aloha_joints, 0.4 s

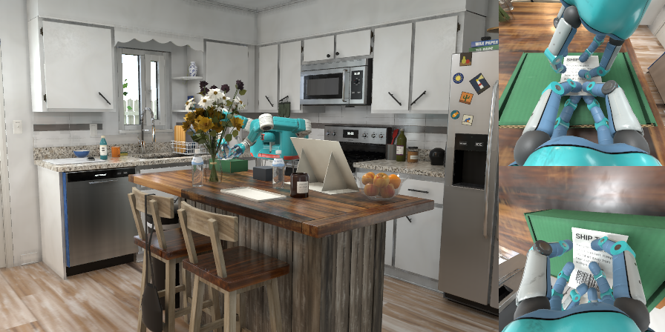R joints 106 42 -107 89 -51 46 7, 500 -58 1027, 3 39 -92, -74 -61 -28, 38, tips 0 -27 123, 27 0 123, 0 25 123, -26 0 123. L joints 104 8 -98 107 -143 95 82, 437 -69 1029, 88 -5 -47, 29 -73 62, 5, tips 0 10 121, 9 0 122, 0 -9 122, -9 0 122. Torso joints 489. Base. Camera 2560 2239 1340, -70 -70 -12, -71 71 0
[1.813, 0.140, -1.714, 1.873, -2.487, 1.657, 1.424, 0.04, 0.000, 0.010, 0.121, 0.009, 0.000, 0.122, 0.000, -0.009, 0.122, -0.009, 0.000, 0.122, 1.855, 0.736, -1.860, 1.545, -0.897, 0.809, 0.126, 0.30, 0.000, -0.027, 0.123, 0.027, 0.000, 0.123, 0.000, 0.025, 0.123, -0.026, 0.000, 0.123, 0.489, 0.000, 0.000, 0.000]

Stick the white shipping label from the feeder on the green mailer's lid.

[1.819, 0.144, -1.706, 1.883, -2.480, 1.665, 1.422, 0.32, 0.000, 0.024, 0.122, 0.024, 0.000, 0.123, 0.000, -0.031, 0.122, -0.029, 0.000, 0.123, 1.852, 0.735, -1.862, 1.544, -0.899, 0.806, 0.125, 0.34, 0.000, -0.027, 0.123, 0.027, 0.000, 0.123, 0.000, 0.030, 0.125, -0.027, 0.000, 0.123, 0.489, 0.000, 0.000, 0.000]
